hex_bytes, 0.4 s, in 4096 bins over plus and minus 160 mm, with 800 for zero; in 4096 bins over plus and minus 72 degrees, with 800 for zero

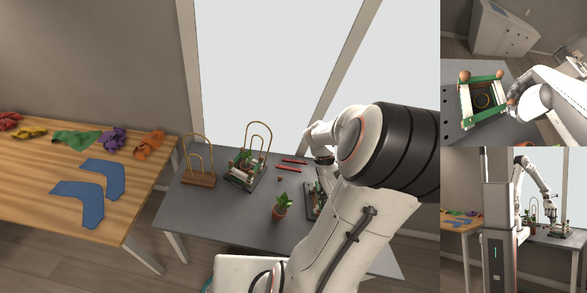R 426 648 343, 1 100 -1, 49 -1 -87, 15, tips 21 48 176, 34 81 178, 9 87 177, -15 61 79, -31 59 72. Base. Camera 792, 0 70 71, 100 0 0

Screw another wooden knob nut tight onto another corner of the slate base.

8198188038047FFC68FF9800800800800800800800800800800800800800800800800800800
